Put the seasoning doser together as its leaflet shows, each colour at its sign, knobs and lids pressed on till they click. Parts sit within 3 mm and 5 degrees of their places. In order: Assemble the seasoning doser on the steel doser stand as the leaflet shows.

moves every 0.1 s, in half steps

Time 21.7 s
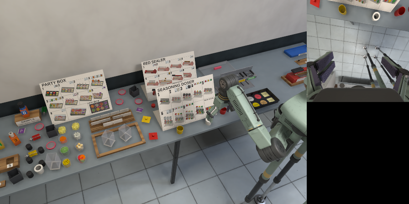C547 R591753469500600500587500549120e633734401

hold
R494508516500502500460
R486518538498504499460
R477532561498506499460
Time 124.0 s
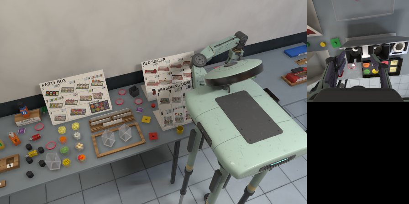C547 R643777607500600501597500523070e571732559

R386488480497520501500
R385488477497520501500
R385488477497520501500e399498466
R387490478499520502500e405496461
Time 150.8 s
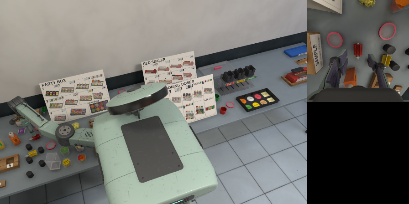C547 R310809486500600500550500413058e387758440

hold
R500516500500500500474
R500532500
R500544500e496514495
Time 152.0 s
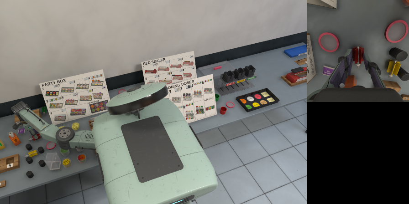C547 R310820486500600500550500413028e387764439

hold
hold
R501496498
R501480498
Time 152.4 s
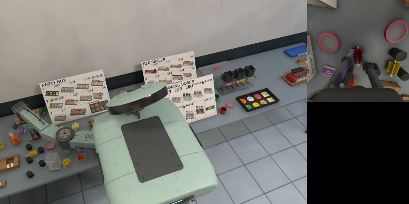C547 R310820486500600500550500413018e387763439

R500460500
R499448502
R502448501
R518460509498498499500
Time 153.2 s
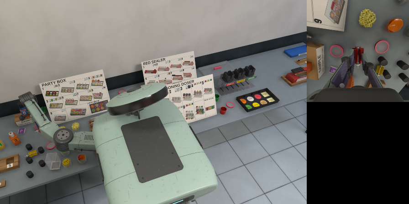C547 R325805494499600499556500417018e388756431

R601480545501488498500
R600482544501486498500e503484479
R600482547499486497500
R600482544499488497500
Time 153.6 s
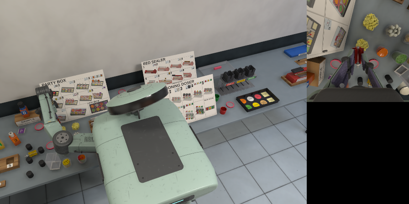C547 R346801503499600499563500423018e389753425

R601482545501488498500e502488501
R601482545501486498500e502482508
R602482548501486498500e501482517
R600484547501486498500e501484522
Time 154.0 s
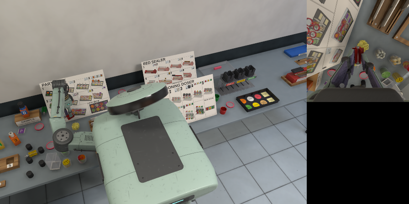C547 R367798513499600499571500429018e389750426

R599482545501488498500e501482529
R603482546499488497500e502480536
R603484546499486497500e503478542
R599484546501486498500e504480544
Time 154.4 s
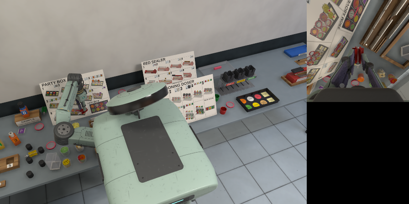C547 R388794523499600499577500436018e390745433

R600482547501488498500e506480548
R599482545500488500500e507478554
R598484543500488500500e510478557
R590486540501488498500e512480554
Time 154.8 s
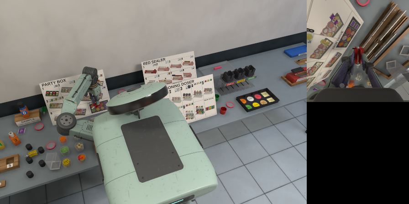C547 R409791533499600499583500444018e391740444

R579488536501490498500e512484549
R559490526501492498500e511486539
R541492518
R521496508498498499500
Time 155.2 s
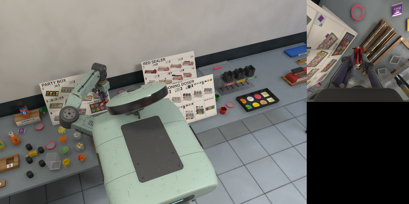C547 R420789538499600499585500448018e393737452

R507498504
R499500502501500498500
hold
hold
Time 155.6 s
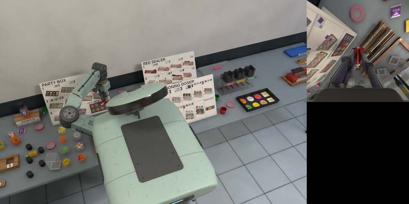C547 R420789538500600499585499448018e393737453

hold
B500497500
B499493500
B499488500
B498483500
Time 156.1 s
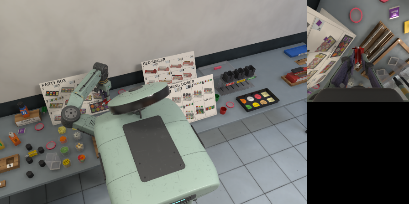C547 R423789539500600499585499448018e396738454

B498478500
B497474500
R503498499499500502500 B497470500
B496467500
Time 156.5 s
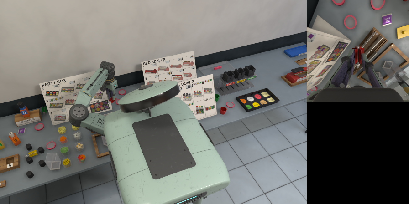C547 R433789542500600499585500448018e406737457

R500500500 B496464500
B496461500
B496459500
B496457500
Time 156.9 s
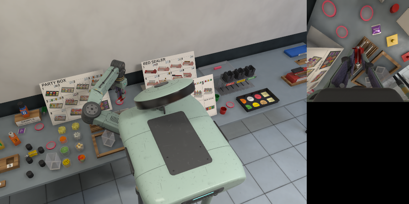C547 R449789545500600499585500448018e422737461

B495456500
B495456500
B495456500
B496457500
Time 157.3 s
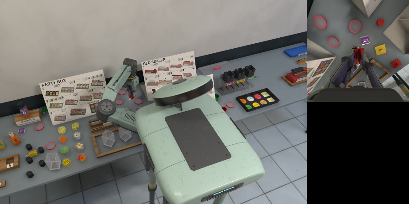C547 R468789550500600499585500448018e441737465

B496459500
B496459500
B496462500
B496465500
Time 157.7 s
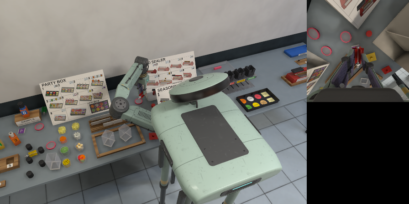C547 R484789554500600499585500448018e457737469

B496469500
B497473500
B498477500
B498481500
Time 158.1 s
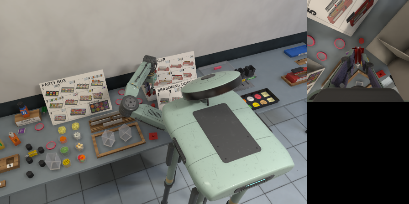C547 R496789557500600499585500448018e469737472

B498486500
B499491500
hold
hold
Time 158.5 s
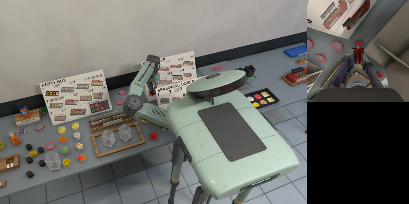C547 R500789558499600499585500448018e473737473

hold
hold
hold
hold
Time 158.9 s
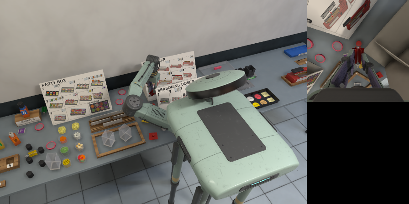C547 R500789558500600499585500448018e473737473

R523496505500492500500
R549492511500484500500
R577486519503474499500e513492541
R596482523503468499500e516498554
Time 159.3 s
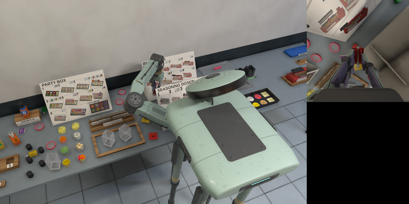C547 R509787560500600499591500458018e474736478

R607482527503468499500e526488565
R608484530501474498500e529494571
R608484530501478498500e533504581
R607486532501480498500e541496579
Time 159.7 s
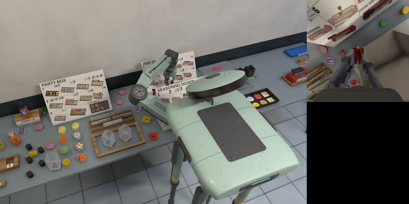C547 R532783567500600500597500477018e480735493

R609486533500482500500e552480573
R607486532500482500500e556494578
R607488532501482498500e556508581
R605490531501484498500
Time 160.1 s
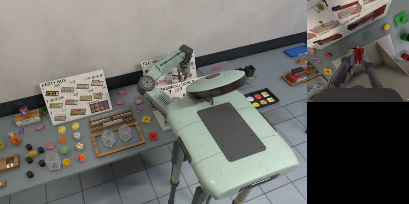C547 R554781574500600500600500490018e492734511

R607488532500484500500
R609486533502484501500
R609488533503484499500
R607488532501484498500e585508561
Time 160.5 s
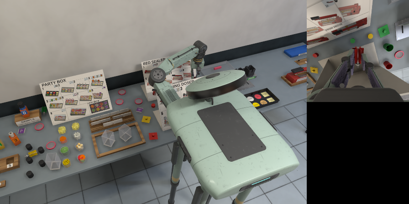C547 R577778581499600500600501502018e509732525

R609488533501484498500e591512557
R607490532500486500500e598504547
R609488533502484501500e606494538
R609488533503484499500e607496532
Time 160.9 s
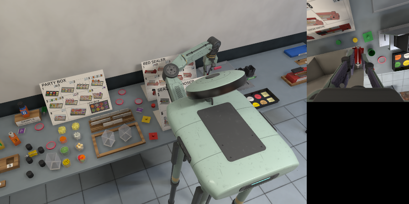C547 R600776589499600499599501514018e530733536

R606490533501484498500e609500524
R606492533501484498500e617504519
R606494533503484499500e623510513
R609496533503486499500e632512502
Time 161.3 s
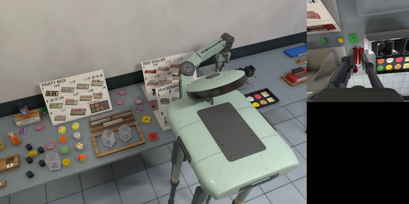C547 R623774596499600499597501526018e555734541

R600500532503486499500e635512493
R590502529503488499500
R562506521503490499500
R537510513
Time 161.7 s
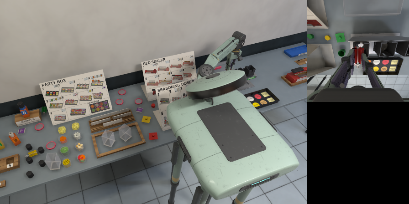C547 R641774602499600499594501534018e582737539

R513508510
hold
hold
hold
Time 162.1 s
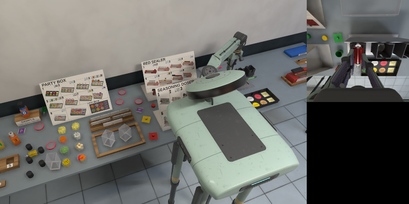C547 R643775603499600500594501535018e585738538

hold
hold
hold
R501514498499498502500
R503528499499496502500
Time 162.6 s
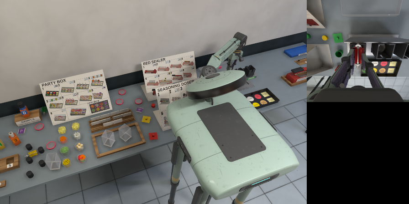C547 R643777603499600500593501536018e585739538

R502538501
R500538500
R498536499
R499534502
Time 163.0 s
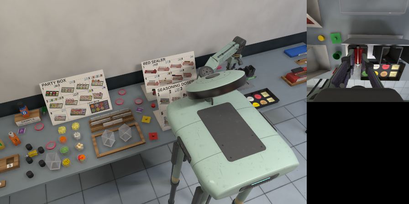C547 R643785603499600500593501536018e581742540

R499528502
R499518502
R500508500
R500502500
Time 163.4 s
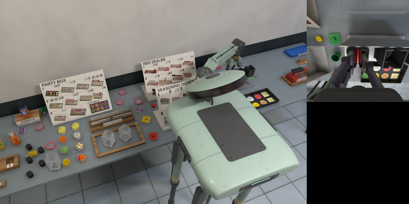C547 R643788603499600500593501536018e580744542

hold
hold
R500502500500500500504
hold
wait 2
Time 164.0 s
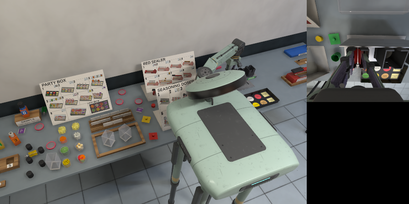C547 R643789603499600500593501536023e580744542

hold
hold
R500478500
R498458499500500500536
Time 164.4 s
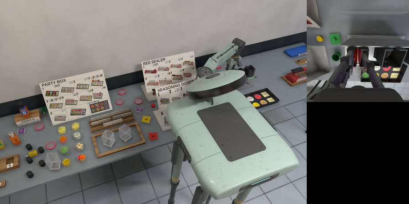C547 R643786603499600500593501537023e580744541

R495452497500502500500e510470487
R483462494500504500500e484472495
R454470484500510500500
R423482470500516500500
